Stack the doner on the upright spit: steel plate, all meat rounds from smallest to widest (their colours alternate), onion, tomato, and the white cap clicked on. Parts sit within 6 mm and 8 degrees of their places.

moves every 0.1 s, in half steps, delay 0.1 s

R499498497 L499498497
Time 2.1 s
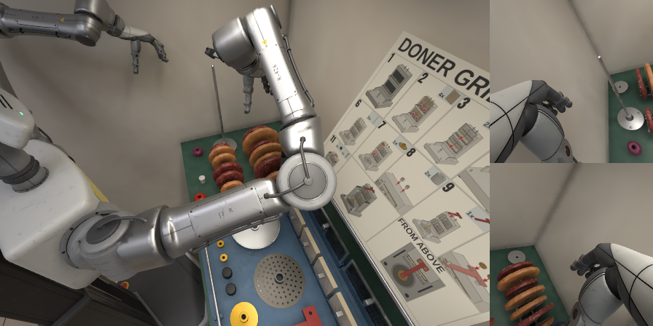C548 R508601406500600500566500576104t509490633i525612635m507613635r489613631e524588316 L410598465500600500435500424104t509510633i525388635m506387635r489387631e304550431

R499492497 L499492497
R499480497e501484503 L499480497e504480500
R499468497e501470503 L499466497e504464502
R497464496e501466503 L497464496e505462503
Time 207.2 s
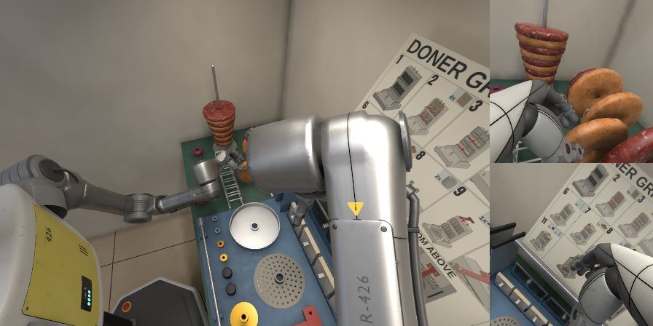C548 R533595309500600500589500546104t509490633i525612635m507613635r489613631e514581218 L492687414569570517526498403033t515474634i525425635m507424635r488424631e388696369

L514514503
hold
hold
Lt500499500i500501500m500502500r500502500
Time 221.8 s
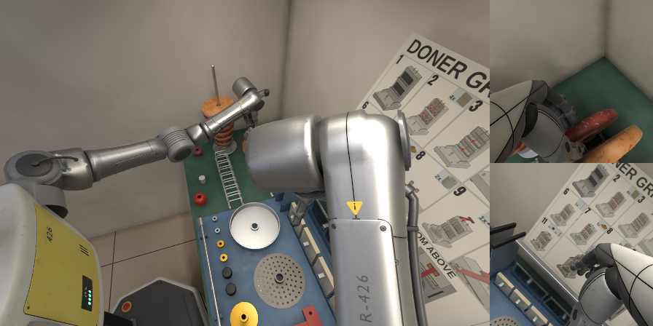C548 R532595309500600500589500546104t509490633i525612635m507613635r489613631e514581218 L508681465526591467519462410028t515472634i525427636m507427635r488426631e434639399

hold
hold
Lt500498500i500502500m499501500r501502500
Lt501495500i500506500m499505500r501505500
Lt501495500
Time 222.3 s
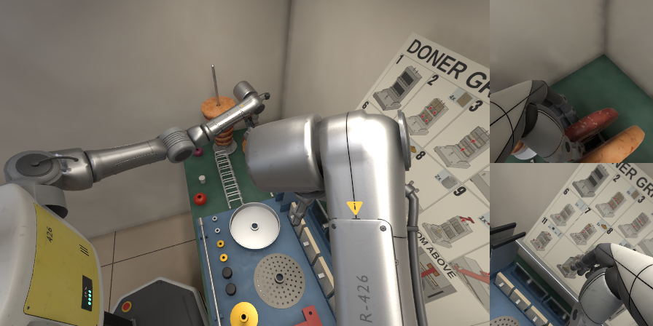C548 R532595309500600500589500546104t509490633i525612635m507613635r489613631e514581218 L509683465526591467519462410028t515471634i525428636m507427635r488426631e435640399

Lt501495500i500506500m500505500r500505500
Lt500500499i500501500m500505500r500505500
Lt500498499i500503499m501500500r500506500
Lt502483494i498510496m500503498r500505500
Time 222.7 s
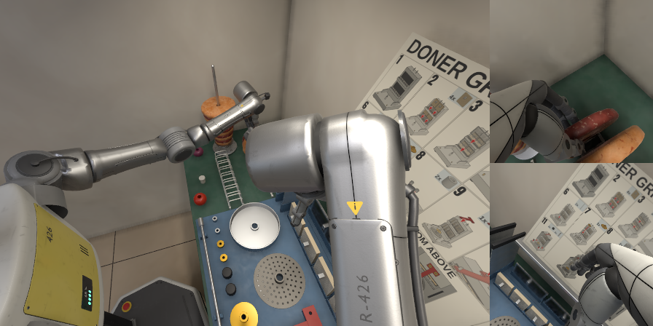C548 R532595309500600500589500546104t509490633i525612635m507613635r489613631e514581218 L509683465526591467519462409020t515469635i525432636m506432636r489433631e435640399

Lt504467487i497518493m500507496r500505498
Lt505458480i497523490m499511495r500507497
Lt505460482r500508497
Lt504462482r500507498
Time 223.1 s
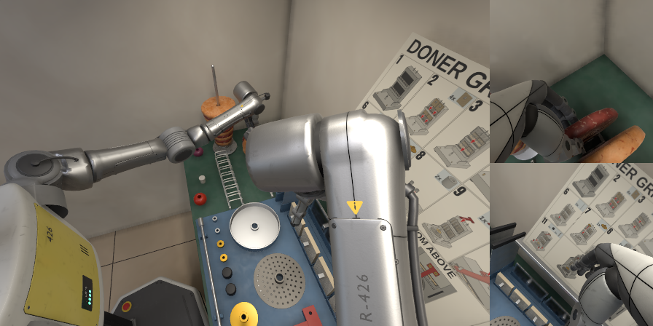C548 R532595309500600500589500546104t509490633i525612635m507613635r489613631e514581218 L509684466526591467519462409016t516466633i525434635m506433634r489435631e435640399

Lt504462482
Lt504462482
L497494496t504462482r500508497
L497476494506498501500t504462482
L493456492517496502500t504462482
